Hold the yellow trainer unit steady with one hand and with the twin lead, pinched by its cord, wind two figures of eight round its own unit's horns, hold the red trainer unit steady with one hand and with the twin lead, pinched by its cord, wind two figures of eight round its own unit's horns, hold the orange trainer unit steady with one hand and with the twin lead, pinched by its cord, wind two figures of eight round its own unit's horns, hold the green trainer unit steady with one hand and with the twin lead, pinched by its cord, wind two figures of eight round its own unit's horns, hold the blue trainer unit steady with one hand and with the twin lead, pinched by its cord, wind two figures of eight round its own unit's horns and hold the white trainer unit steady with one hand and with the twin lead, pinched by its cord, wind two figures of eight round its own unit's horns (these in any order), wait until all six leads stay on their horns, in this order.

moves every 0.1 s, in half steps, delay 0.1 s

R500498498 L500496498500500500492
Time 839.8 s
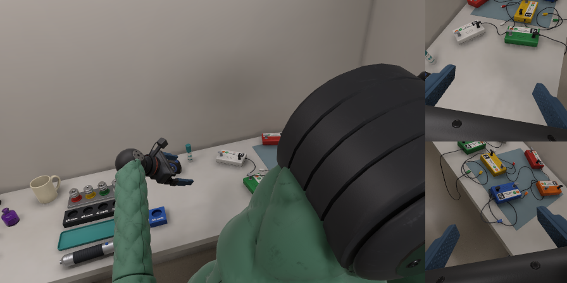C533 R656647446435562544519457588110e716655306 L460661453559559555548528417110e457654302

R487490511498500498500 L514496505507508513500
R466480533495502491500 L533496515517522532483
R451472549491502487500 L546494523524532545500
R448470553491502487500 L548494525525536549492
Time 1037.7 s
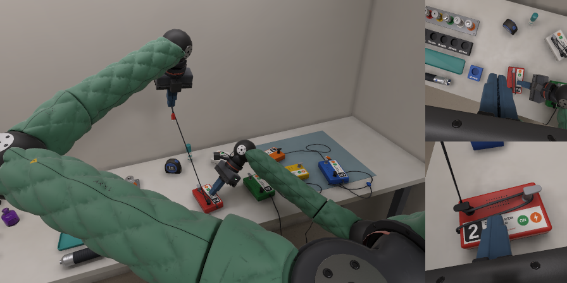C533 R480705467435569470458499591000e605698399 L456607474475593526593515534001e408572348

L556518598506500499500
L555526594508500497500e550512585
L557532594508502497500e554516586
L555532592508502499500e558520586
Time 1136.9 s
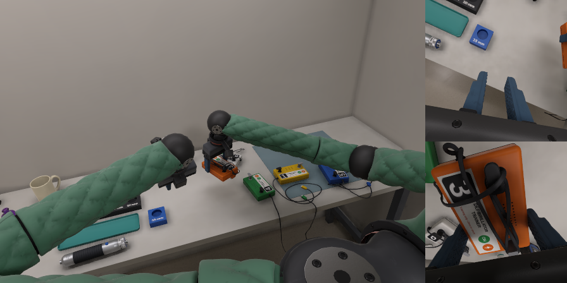C533 R487682483487598515423500436079e613656441 L457649420479587545588498547026e395593294

R584470561500460500500e563470531 L518500502500502498500
R582472559500462500500 L518498500e498496518
R579480552500462498500 L526500503500502500500
R583486553500462498500 L533500507500502500500
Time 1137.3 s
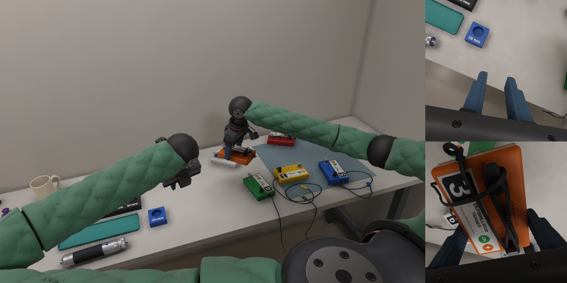C533 R506676497483598511448500415079e630651447 L461650421480587545589497546026e395593296

R579494548498462498500 L539502510500504500500
R578496546498462498500 L539502510500504498500
R578494546498462498500 L539504510
R578496546500462498500 L539504508500502498500
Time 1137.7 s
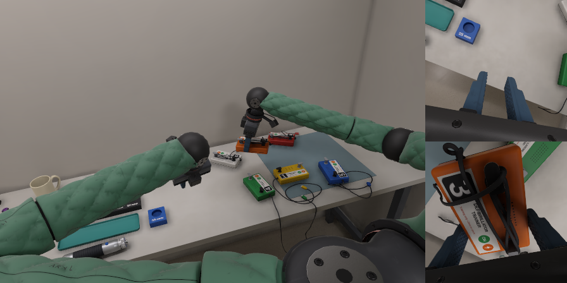C533 R521676507482598506470500404079e643647450 L468651423481587546590496544026e395592303

R578494546500462498500 L539502508500504500500
R576494544500460500500 L539502510502504500500
R578494546500460500500 L537502510
R578496546500462500500 L539502508500502498500e505498545
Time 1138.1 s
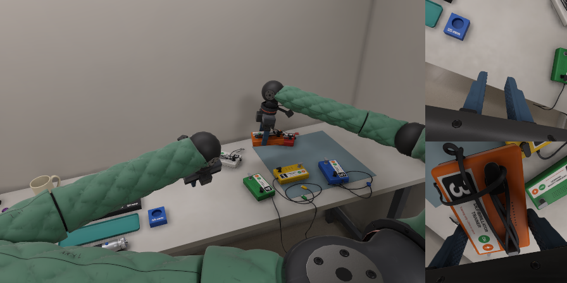C533 R539675518482598499502500400079e654644451 L476652425483587547591496542026e396593311

R578494548500462502500 L539502508500504498500
R578494548500462502500 L541502510500504498500
R578496546500460502500e515476508 L541504508500504498500
R576498544500462502500e513476507 L539502510
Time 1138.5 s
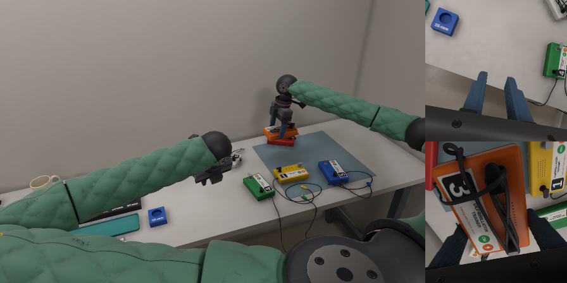C533 R555675528482598494531500405079e662640452 L484653428485587547592494540026e397593319

R580502546500462502500e507480507 L543504510500504500500
R585512549500462500500e503482506 L549504511500504500500
R586518547502462498500 L551504513500504498500
R588520547502460498500 L551504513502504498500
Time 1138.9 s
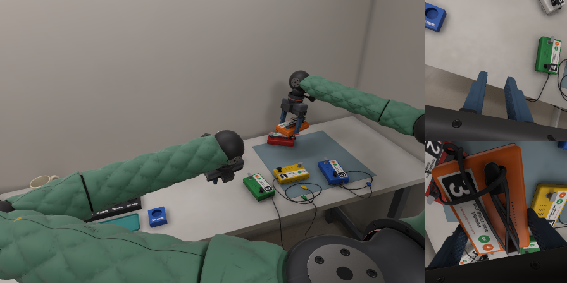C533 R571678538483598488556500417079e668636452 L493655430487587547593494537026e399594328

R588516547502460498500 L549504511502504498500
R584516545500462500500 L549504511500504498500
R584516545500462500500 L549504511500504498500
R584520545500462500500 L551504513500504500500
